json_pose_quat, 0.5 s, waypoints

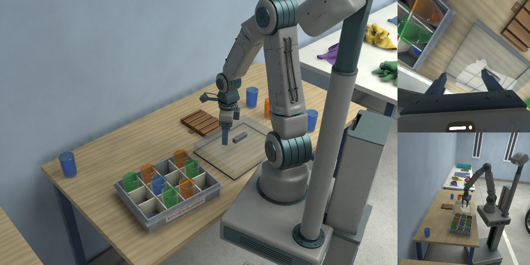R 342 -158 143, 0 1 -100, 37 -93 -1, 84. Base. Camera -216 977 1076, 41 -69 -59, -86 -51 -1
{"arm": {"position": [0.342, -0.158, 0.143], "rotation": [0.005, -0.982, -0.187, -0.001], "gripper": 0.084}, "base": [0.000, 0.000, 0.000]}

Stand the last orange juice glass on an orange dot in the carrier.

{"arm": {"position": [0.332, -0.344, 0.143], "rotation": [0.001, -0.982, -0.187, -0.001]}}
